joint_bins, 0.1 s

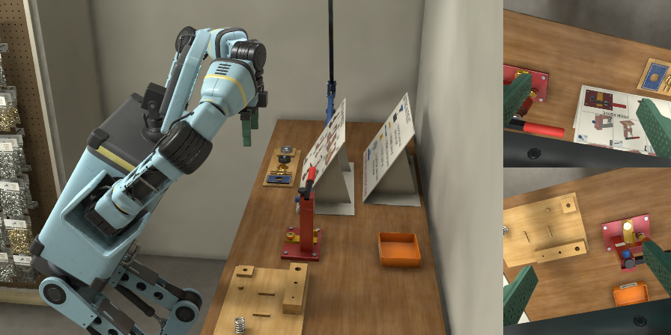R joints 166 17 -83 77 -51 115 -109, 425 -74 412, 0 0 -100, 0 100 0, 110. L joints 23 142 45 109 147 -91 47, 370 225 341, 0 0 -100, 0 100 0, 110. Torso joints 314. Base. Camera 700 -1617 1041, -16 89 -42, 99 16 -3

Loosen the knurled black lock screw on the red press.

128 128 128 128 128 128 129 255 129 127 128 129 128 128 128 255 128 146 133 128
